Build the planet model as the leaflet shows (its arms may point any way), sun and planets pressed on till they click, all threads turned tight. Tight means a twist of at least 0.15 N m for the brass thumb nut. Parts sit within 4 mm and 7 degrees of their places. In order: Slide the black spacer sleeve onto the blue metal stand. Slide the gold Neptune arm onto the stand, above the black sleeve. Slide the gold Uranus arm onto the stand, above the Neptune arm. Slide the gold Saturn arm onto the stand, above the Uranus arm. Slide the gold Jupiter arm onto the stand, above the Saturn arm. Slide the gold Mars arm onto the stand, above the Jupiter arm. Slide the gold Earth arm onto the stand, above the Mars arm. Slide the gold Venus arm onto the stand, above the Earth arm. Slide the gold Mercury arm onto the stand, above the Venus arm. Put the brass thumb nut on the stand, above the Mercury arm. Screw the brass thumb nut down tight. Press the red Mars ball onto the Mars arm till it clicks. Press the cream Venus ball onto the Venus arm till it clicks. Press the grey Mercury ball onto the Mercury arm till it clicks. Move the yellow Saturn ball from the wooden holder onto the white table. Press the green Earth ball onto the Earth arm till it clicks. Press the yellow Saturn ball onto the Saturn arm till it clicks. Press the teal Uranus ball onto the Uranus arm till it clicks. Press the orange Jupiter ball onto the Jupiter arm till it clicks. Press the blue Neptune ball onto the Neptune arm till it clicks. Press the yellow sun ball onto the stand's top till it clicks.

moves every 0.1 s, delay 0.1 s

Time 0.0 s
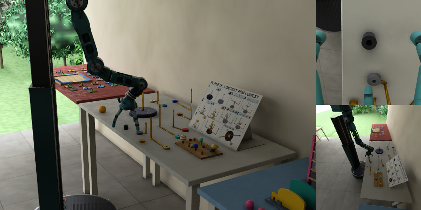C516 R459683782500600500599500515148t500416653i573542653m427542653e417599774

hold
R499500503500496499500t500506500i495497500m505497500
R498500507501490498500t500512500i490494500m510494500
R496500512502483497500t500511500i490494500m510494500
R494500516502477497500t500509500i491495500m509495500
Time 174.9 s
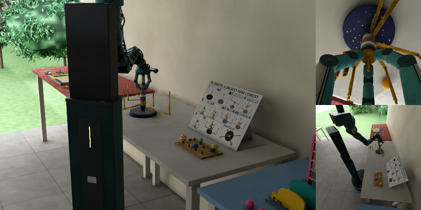C516 R476650860499600501414500450020t500482653i517510653m485509651e451599787

R501508499498556500500m498501502
R501508499499554500500m497502503
R501504499498542499500i498499500
R501497499498521499500i497499500
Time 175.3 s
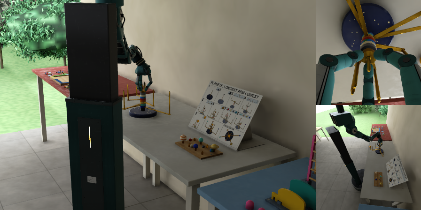C516 R477651861499600503406498535020t500481653i517510652m486508651e452583802

R501495499498494499500m496502503
R500496499499467500500
R500497498500451500500m500500499
R500498498500446500500m502499499
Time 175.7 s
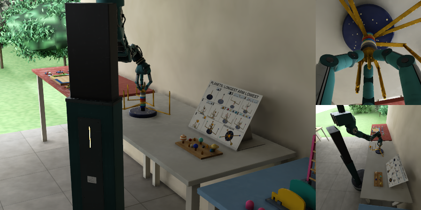C516 R477649861499600500401499513021t500482653i516509653m482510654e451592795

R501500498500445499500i500500499
R501501500500444500500i501500500
R501501501501456500500
R501500500501478499500
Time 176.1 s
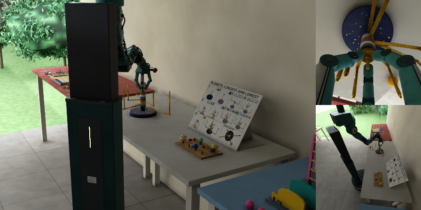C516 R477649860499600499422499438019t500482653i515509652m484509653e452600785

hold
hold
R500500500
R501504500
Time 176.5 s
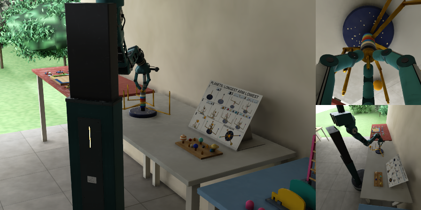C516 R477649860500600500429500430019t500482653i515509652m484509653e452601784

R500510500
R500511500500513501500
R500509499499535501500
R500509500498551500500
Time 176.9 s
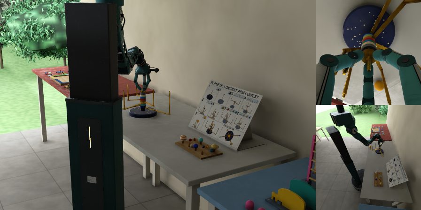C516 R477650860499600501420500440019t500482653i515509652m485509652e452599787

R499509500498556500500
R499509500499556499500m499501501
R500509500499553499500i500500501
R500506500499544500500
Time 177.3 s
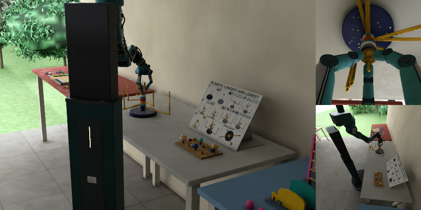C516 R477650860499600501400499506019t500482653i516509652m485509652e451591796

R500500500498525500500
R500496500498500500500m498501502
R500496501500472500500m498501501
R499497499500453500500m499500500
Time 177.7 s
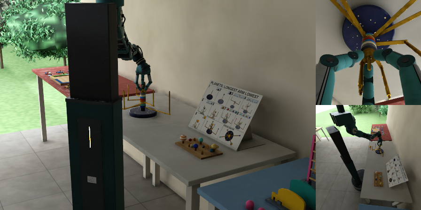C516 R477650861499600500409499541020t500482653i516509653m484509653e452583803

R500498497500445499500m501500499
R500499498501444500500i500500499
R501501500501444500500
R501503501501453499500
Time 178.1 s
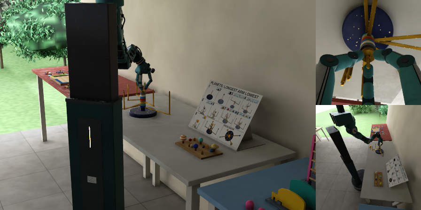C516 R476649860499600500410499457020t500482653i516509653m484509652e451599787

R501509500501474499500
R500512499500501500500
R500509499499529501500
R500508499499548501500
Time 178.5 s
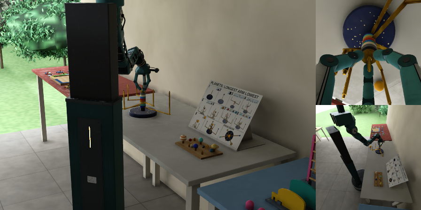C516 R477650861500600501422500437020t500482653i516509652m484509651e451599786

R500508499499556500500
R500508499499557500500i499500501m499500502
R500508499498555500500
R500506499498548500500
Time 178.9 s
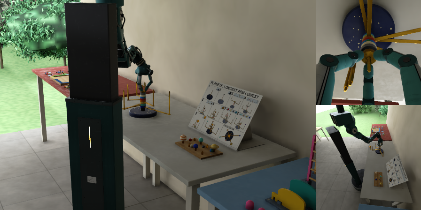C516 R477651861499600502401498511020t500482653i517510652m485509651e451588799

R500500499498529499500i499499501
R500496500498506499500m498501502
R500496500499478499500
R500497499500456500500
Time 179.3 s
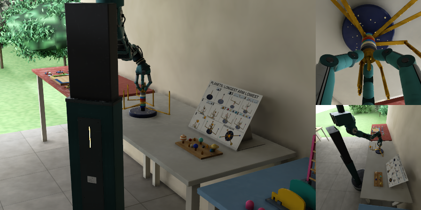C516 R477650861499600501407499538020t500482653i516509653m484509653e451586800

R500498497500446500500m501500499
R500498498500444499500
R501500499500445499500
R501503501501450500500
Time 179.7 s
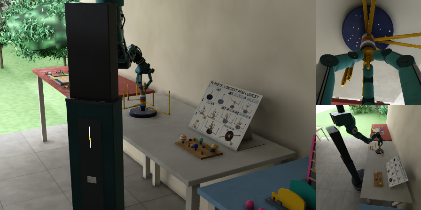C516 R476649860499600500404499470020t500482653i516509653m484509653e451596790

R501508501501470500500
R501512499500495500500
R500509499500524500500
R499509499499545501500i501500500
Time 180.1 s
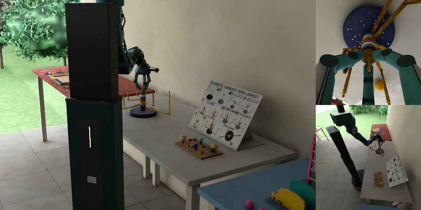C516 R477650860500600501424500435019t500482653i515509652m484509652e452599786

R499509500499555501500
R499509500499557500500
R499508500499555499500
R499507500498551499500i501500502
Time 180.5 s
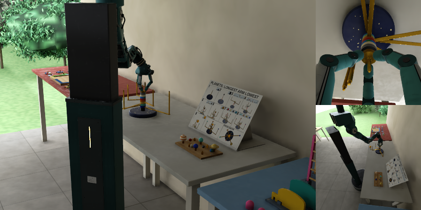C516 R477651860499600502400499507020t500482653i516509651m485509652e451589798

R499502500498533500500
R500496500499512500500
R500495500499489499500m499501502
R500496499499471499500m500500501
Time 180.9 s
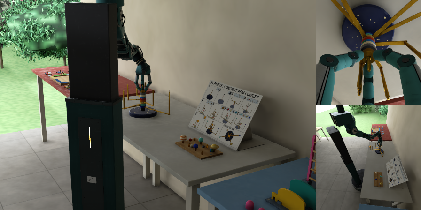C516 R477650861499600501410499543020t500482653i517510653m484509652e452583803

R500498497500462500500i499500500
R500499498501460500500m500500499
R501500499500461500500m500500499
R501501501500463499500
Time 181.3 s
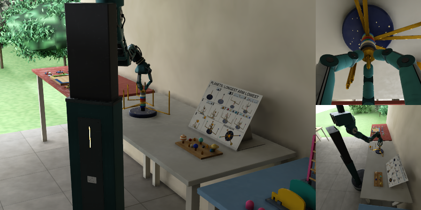C516 R476649860499600500401499487020t500482653i516509653m484509653e451595792

R500507501500475499500i500500499
R500512499500493500500
R500510499500521501500
R500509499500545501500
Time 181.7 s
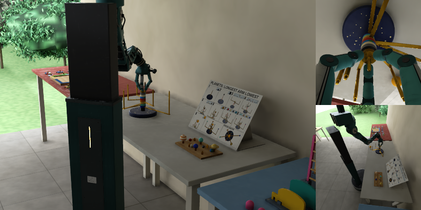C516 R477651860499600500407500463020t500482653i516509652m484509652e451596790

R499508500499555500500i500500501
R499508500499556500500
R500504500499541499500i500500502m500500501
R500497500499519499500
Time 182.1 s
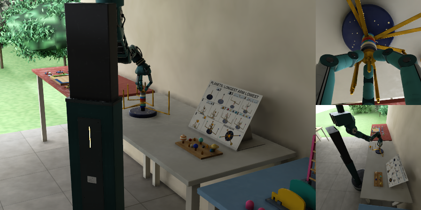C516 R477651860499600502407498536020t500482653i516509651m484509652e452583803

R500495500499490500500m500500501
R499497500499462500500
R500499498500446500500
R500498498500441500500i500500499
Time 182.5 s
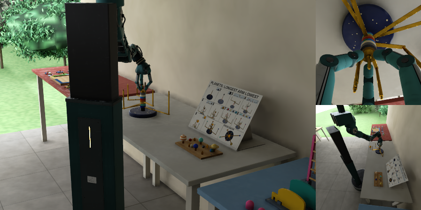C516 R476650861499600500402499519020t500482653i516509653m484509653e451588798

R501503499501455499500
R501510500501479499500
R501512500500511500500
R500508500500540500500
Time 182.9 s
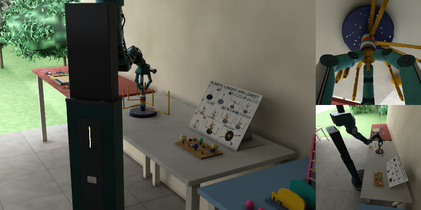C516 R476651860499600500408500460020t500482652i516509652m484509652e451597789

R500508500499554500500
R500507500499556500500i499500500
R500504499499547500500
R500498499499526500500t500499500i498499500
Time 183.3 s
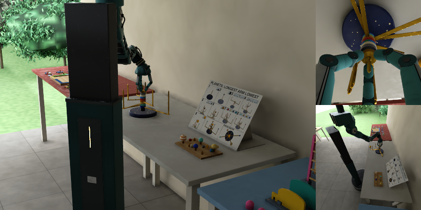C516 R477651861500600502403499523021t500482652i517510652m484509653e451587799

R500494499498500500500
R500495500499470500500i497498500
R500497499500449500500i499499500
R500499497500441500500t500501500
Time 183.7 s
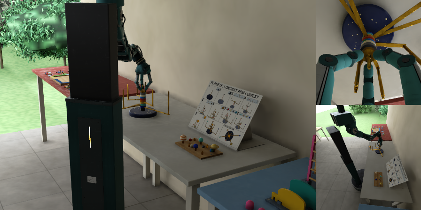C516 R476650861499600500401499515020t500481652i515509652m484509653e451591796

R501499498500450499500i501500500
R501500500501473499500
R501500501501491500500
R500501500500499500500
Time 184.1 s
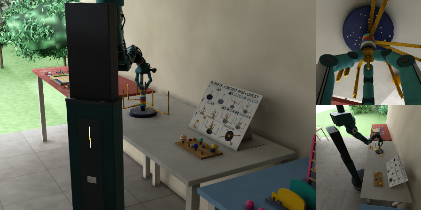C516 R477649860500600501409500459020t500482652i516509653m484509653e451598788

hold
R500500499
hold
R500500500
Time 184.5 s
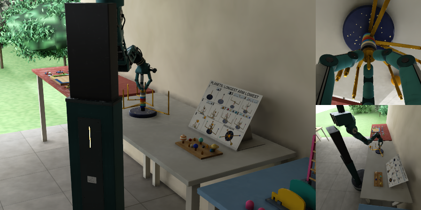C516 R477649860500600500409500459020t500482652i516509653m484509653e451598788

R500505500
R500511500500501500500
R500510500499519500500
R500508500499543501500
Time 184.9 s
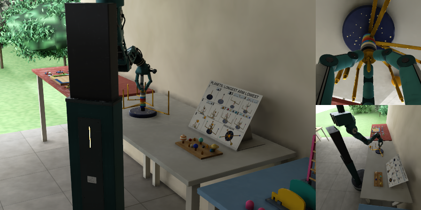C516 R477651860500600501407500462020t500482652i516509652m484509652e451596790

R501508501499554500500
R501507500499555500500
R500502499499542500500
R500496499499522500500i497498500
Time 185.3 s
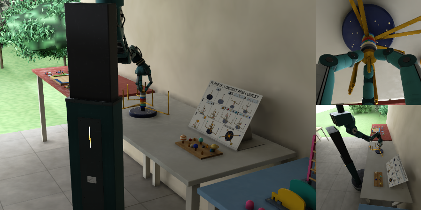C516 R477651861499600501406499534023t500482652i518510653m483510653e452583802

R500493500499493500500m502499499
R499495500500464500500i497498499m502499499
R499498499500446500500i499500499
R500499498500441500500
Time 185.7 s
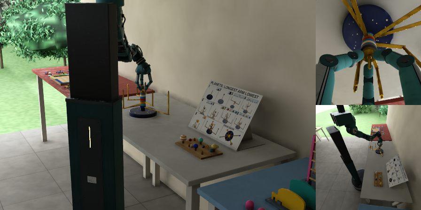C516 R476649861499600500401499511019t500482652i515509653m484509653e451592795

R502503499500454499500
R501510500501477499500
R500512501501507500500
R500508500500536500500
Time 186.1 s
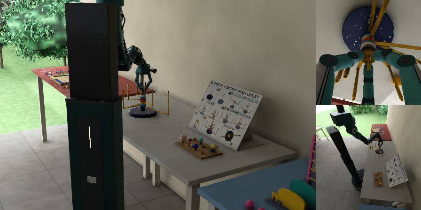C516 R477651860500600500408500460019t500482652i515509652m485509651e451597789

R500508500499553500500i501500501m499501501
R501508501499557500500m498501502
R502505499498549500500
R501498498499528500500
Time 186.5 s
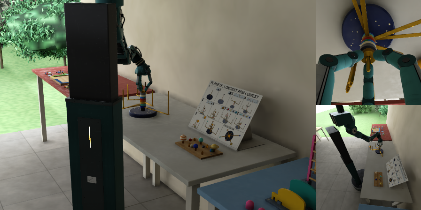C516 R477651861499600501404499530021t500482652i517510652m484509652e452583802

R500494499499503500500i499499501
R499495500500473500500
R499497500500451500500
R500499498500442499500i499500499m501499499
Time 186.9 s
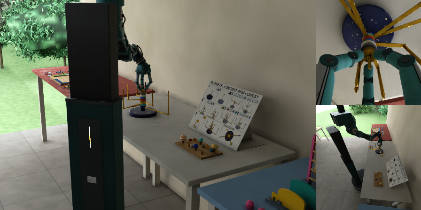C516 R477650861499600501404499527021t500482652i516509653m483510653e451586800

R501501498500448499500
R501508499500470499500
R501512500500497500500
R500509500500528501500
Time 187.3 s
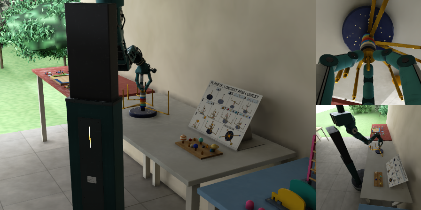C516 R477651860500600500409500459019t500482652i516509652m485509651e451597789

R500508500500550500500
R501507500499556500500i500500501m499501502
R501506500499553500500m498501502
R501501499498535500500
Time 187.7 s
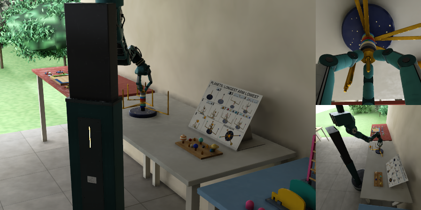C516 R476651861499600502403499524020t500481652i517510652m485508651e452585801

R501495498498515499500m498501502
R500494499
hold
Rm501500499
